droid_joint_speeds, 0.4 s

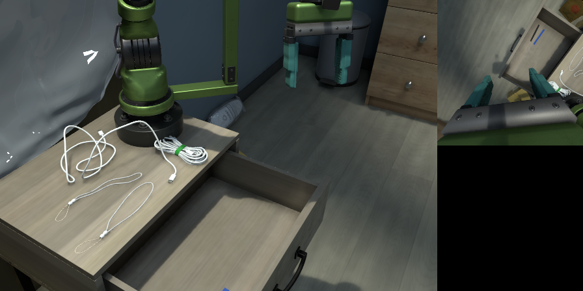R joints 2 14 59 94 -51 86 -139, 314 278 806, 26 -2 -97, -7 -100 0, 78. Camera 900 -28 1133, -79 18 -59, 23 97 0

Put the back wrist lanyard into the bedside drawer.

[0.39, -0.41, -0.25, 0.66, -0.02, -0.78, 0.58, 0.28]
